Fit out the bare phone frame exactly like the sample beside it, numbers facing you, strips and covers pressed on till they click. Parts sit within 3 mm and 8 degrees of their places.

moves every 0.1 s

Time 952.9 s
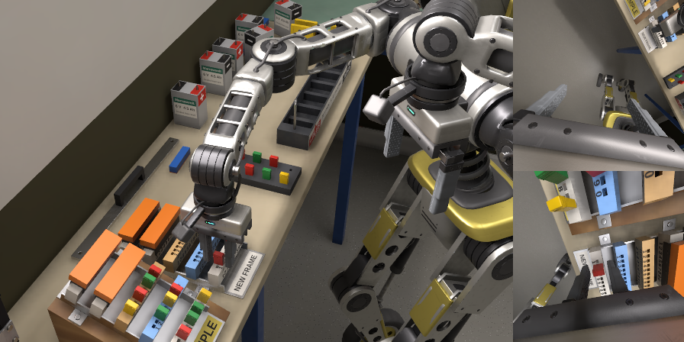C540 R489701432500600500407500537032e515640499 L558628401500600500470500595110e623590375

R500486502
R501474506
R507477521
R512488537
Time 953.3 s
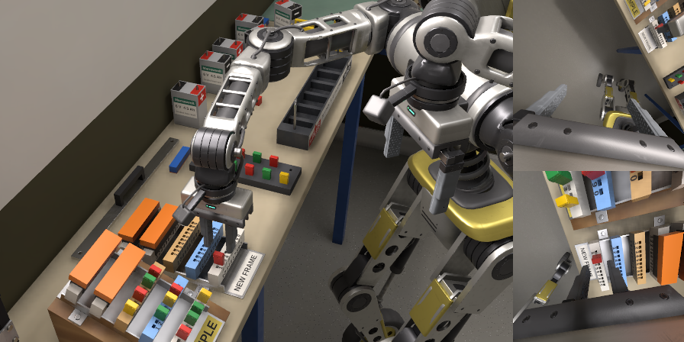C540 R491693436500600500407500537032e512636505 L558628400500600500470500595110e623590375

R515494548
R518497556
R521498562
R522500566
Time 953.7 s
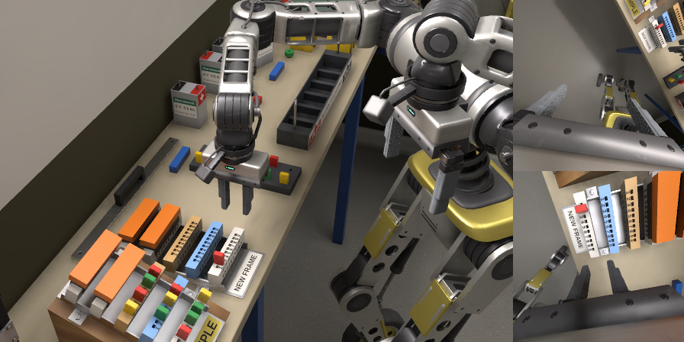C540 R497692456499600500407499537032e505633531 L558628400500600500470500595110e623590375

R522501566
R521503566
R521506563
R519511557
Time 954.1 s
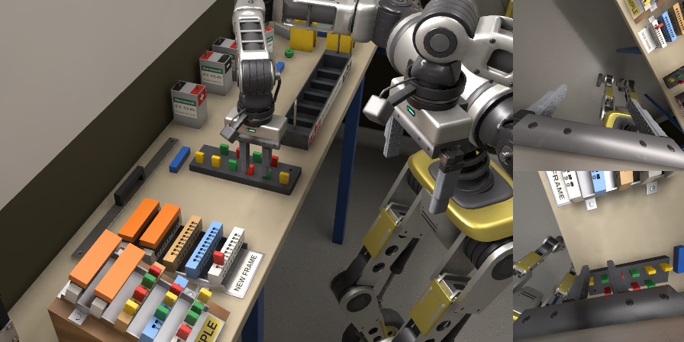C540 R508692487499600500407499537032e508634559 L558628401500600500470500595110e623590375

R516516547e517505545
R509521528
R504521511
R501513502
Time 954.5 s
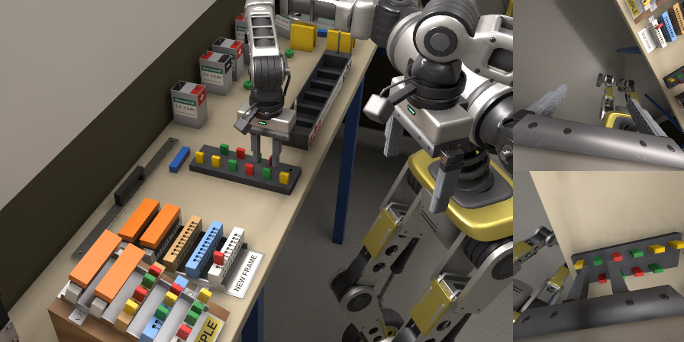C540 R512700500500600500407500537032e513637572 L558628401500600500470500595110e623590375

R500504500
R500500500
hold
hold
R500510500
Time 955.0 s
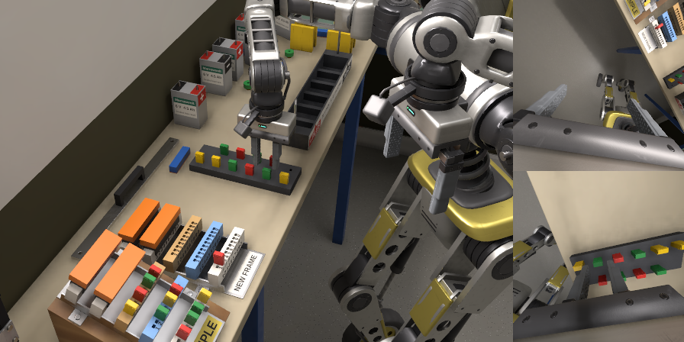C540 R512702500500600500407500537032e513637572 L558628400500600500470500595110e623590375

R501518500499501500500
R501519500
R500513500500500500500
R500507500
